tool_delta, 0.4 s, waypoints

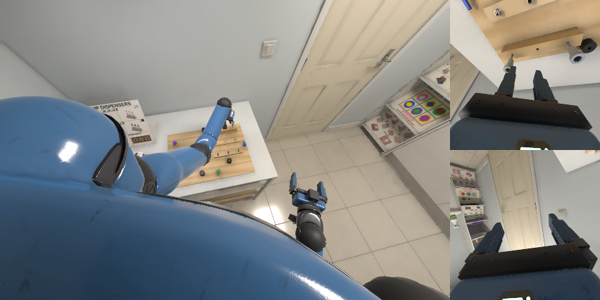R 331 593 184, 35 34 87, -93 0 37, 94. L 14 773 648, 8 94 33, -97 -1 24, 38. Base. Camera 908, 0 88 48, 100 0 0

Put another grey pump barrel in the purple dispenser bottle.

R500500500 L479464509503500507500
